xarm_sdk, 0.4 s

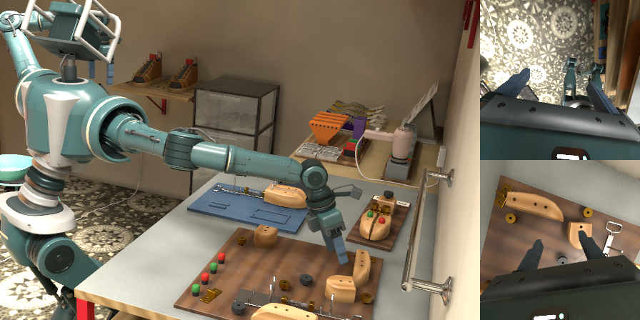R 284 -810 98, 25 -29 -92, -53 -84 12, 69. L 301 288 316, 0 0 -100, 0 -100 0, 110. Base. Camera -756 -1481 728, 68 66 -32, 72 -69 7
right.set_servo_cartesian([284.2, -809.7, 98.5, 172.7, -21.3, -29.6])
right.set_gripper_position(536)
left.set_servo_cartesian([300.7, 288.5, 316.2, 180.0, 0.0, 0.0])
left.set_gripper_position(850)
base.move(0.0, 0.0, 0.0)

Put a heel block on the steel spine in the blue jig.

right.set_servo_cartesian([254.8, -849.4, 84.8, 178.9, -24.9, -46.5])
left.set_servo_cartesian([300.8, 288.5, 316.2, 180.0, 0.0, 0.0])
